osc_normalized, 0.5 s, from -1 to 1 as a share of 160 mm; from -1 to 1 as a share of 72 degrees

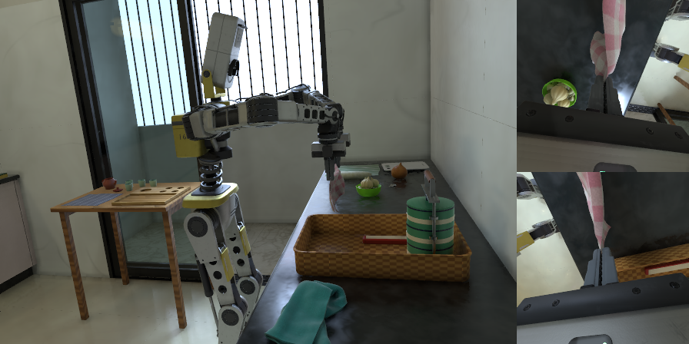R 469 -115 168, 0 0 -100, 100 -3 0, 2. L 475 102 164, 1 0 -100, -100 7 -1, 2. Base. Camera 605 -1472 495, -27 94 -21, 96 26 -9

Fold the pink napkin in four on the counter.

[0.009, 0.001, 0.053, 0.000, 0.001, 0.013, 1.00, -0.024, 0.010, 0.063, 0.000, -0.003, 0.040, 1.00, 0.000, 0.000, 0.000]
